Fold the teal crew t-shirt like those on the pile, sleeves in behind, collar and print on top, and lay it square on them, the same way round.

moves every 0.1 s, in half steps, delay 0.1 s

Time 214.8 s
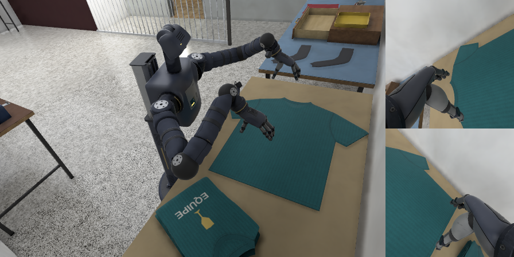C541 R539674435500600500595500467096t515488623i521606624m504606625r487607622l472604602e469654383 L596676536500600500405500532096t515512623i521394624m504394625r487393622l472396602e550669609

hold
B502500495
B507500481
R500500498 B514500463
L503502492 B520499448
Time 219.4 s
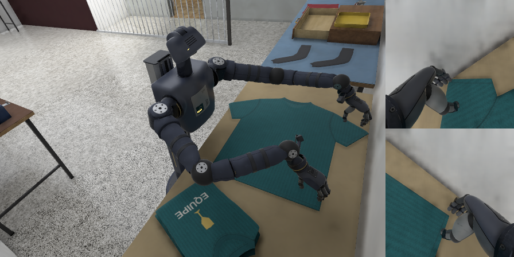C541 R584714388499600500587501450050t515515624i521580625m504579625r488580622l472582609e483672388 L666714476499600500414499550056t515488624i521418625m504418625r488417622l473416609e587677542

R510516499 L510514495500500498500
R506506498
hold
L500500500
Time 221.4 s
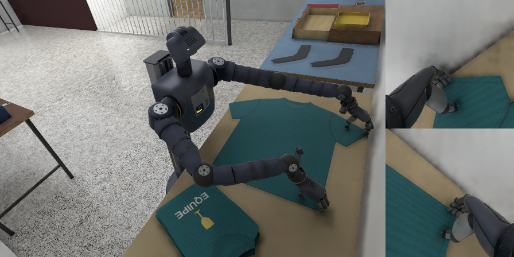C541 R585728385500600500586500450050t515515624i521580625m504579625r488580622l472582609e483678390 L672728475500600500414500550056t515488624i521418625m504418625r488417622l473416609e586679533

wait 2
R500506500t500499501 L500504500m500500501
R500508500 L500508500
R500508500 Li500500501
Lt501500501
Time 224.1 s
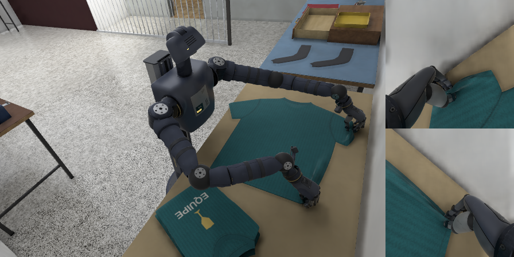C541 R581728387500600500587500450002t515536625i522552626m504553626r488552622l472553609e480679388 L667728478500600500414500550005t515466625i521448626m504445625r488444622l472445609e586682542

Rt500506499i499495499m500498499 L494506504t500493500i500505499m500505500r500506500l500505500
R498508500t502522492i498487495m500494497 Lt500493500m500505500r500506500
Rt505537482i497478490m501490494 L498506502t500493499i500502499m500505499r500505500
Rt507546472i496472485m501487492 Lt502479493i499511496m500506497l501501500
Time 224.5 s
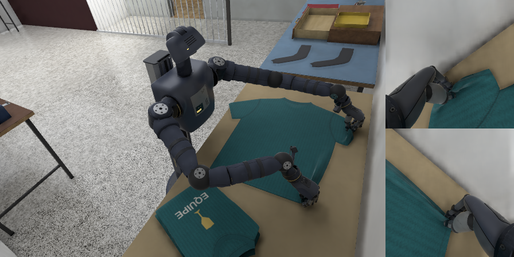C541 R581728387500600500587500450000t515538625i522553626m503552626r487547622l472549609e479679388 L666728478500600500414500550000t515463626i521448626m504449626r488451622l472450609e586682543

L500506502t505463482i498520491m501510494
Lt507453472i496528486m501513492
Rt507544473 Lt507454472
hold
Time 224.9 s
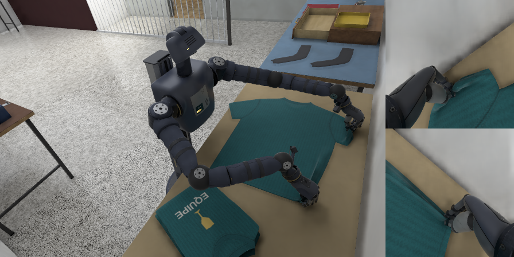C541 R580728388500600500587500450000t514540624i523553626m504552626r487547622l472549609e479679388 L666728478500600500414500550000t515461625i521449626m505450626r488453622l473451609e585683544

Rm501486493
Lt506454472m499514493
Lm499514492
hold
Lt506453471i496528485
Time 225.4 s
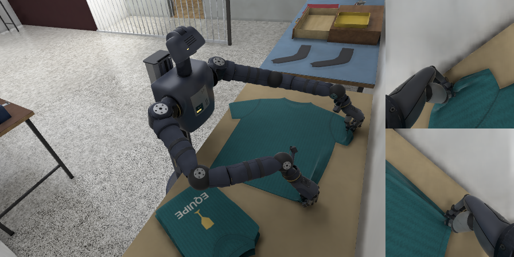C541 R580728388500600500587500450000t514540625i523553626m505552626r487547622l472549609e479679388 L666728479500600500414500550000t515461625i522449626m504452626r488453622l473451609e586683544

Lt506453472
R500506498 L500504500
R500502498 L500498500i496528485
R500498498 L500488502
R498492498 L498474504
R498486500 L494462504
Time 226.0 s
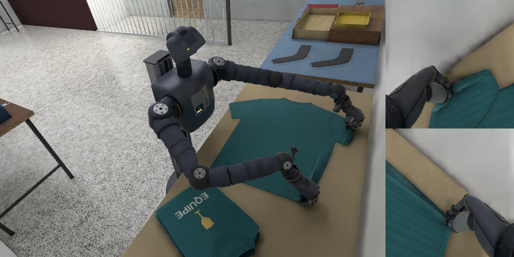C541 R581728387500600500587500450000t514540624i523553626m505552626r487547622l472549609e479679387 L666727479500600500414500550000t515461625i522448626m503452625r488453622l473451609e586682544

R498480500 L488452505
R498478502 L483448509
R496476502498500498500 L481446513498500498500
R492476503496500496500 L477446514496500496500
